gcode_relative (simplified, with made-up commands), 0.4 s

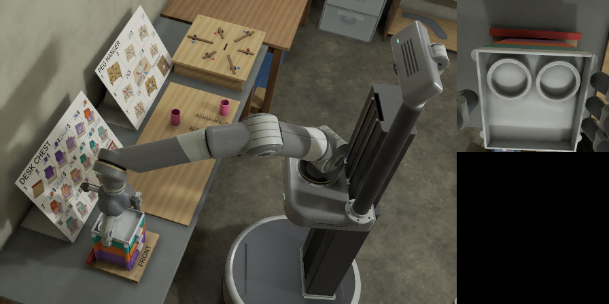R 681 238 184, 1 0 -100, -27 -96 -1, 125, tips 0 -75 176, 30 72 178, 0 73 178, -30 73 178. Base. Camera 458 1107 1608, -6 -63 -77, -100 -3 9

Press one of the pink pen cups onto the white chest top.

G91 G1 X-0.3 Y0.1 Z17.0 A0.0 B0.0 C0.0 S123.4
M100 (thumb) 0.0 0.9 -0.1
